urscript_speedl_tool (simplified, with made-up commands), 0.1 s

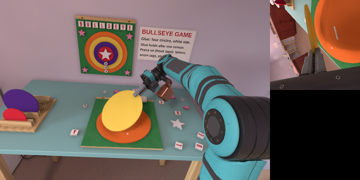R 41 436 675, -67 58 -47, 47 82 33, 4. Camera 600, 4 52 86, 100 -8 0

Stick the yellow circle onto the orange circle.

speedl(in_tool([0.013, 0.005, 0.000, 0.00, 0.00, 0.00]), a=5)
rq_move(254)
